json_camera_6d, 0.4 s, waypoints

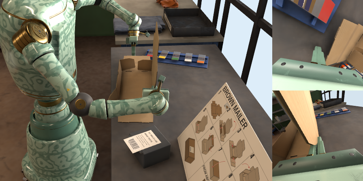R 84 -10 1315, 1 -30 95, 100 3 0, 3. L -16 -202 1712, -1 99 16, 0 16 -99, 0. Base. Camera 794, 0 -83 -55
{"right": {"position": [0.084, -0.010, 1.315], "rotation": [0.031, -0.953, -0.300, 0.999, 0.034, -0.005], "gripper": 0.003}, "left": {"position": [-0.016, -0.202, 1.712], "rotation": [1.000, 0.010, -0.002, -0.004, 0.155, -0.988], "gripper": 0.000}, "base": [0.000, 0.000, 0.000]}

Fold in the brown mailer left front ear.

{"right": {"position": [0.084, -0.010, 1.318], "rotation": [0.023, -0.962, -0.272, 1.000, 0.026, -0.011], "gripper": 0.000}, "left": {"position": [-0.011, -0.204, 1.661], "rotation": [1.000, 0.019, -0.015, -0.015, 0.024, -1.000], "gripper": 0.000}, "base": [0.000, 0.000, 0.000]}
